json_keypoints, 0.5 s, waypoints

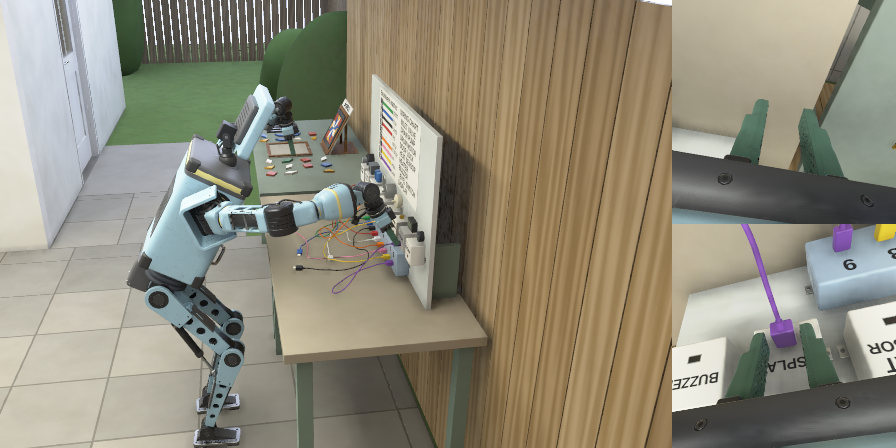R 685 -391 185, 50 0 -87, -1 100 -1, 30. L 405 445 253, 20 0 -98, 0 100 0, 30. Base. Camera 185 -2397 1160, 13 90 -41, 99 -14 0
{"right": {"points": [625.1, -390.5, 288.8, 685.2, -415.5, 184.9, 684.7, -365.8, 184.5]}, "left": {"points": [380.7, 444.8, 370.5, 404.7, 469.5, 252.9, 404.6, 419.9, 252.9]}, "base": [0.0, 0.0, 0.000]}

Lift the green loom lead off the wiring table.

{"right": {"points": [557.3, -341.5, 307.3, 604.2, -378.9, 200.5, 617.4, -331.0, 201.0]}, "left": {"points": [380.2, 444.7, 370.4, 404.2, 469.4, 252.8, 404.1, 419.8, 252.9]}, "base": [0.2, -0.1, 0.000]}
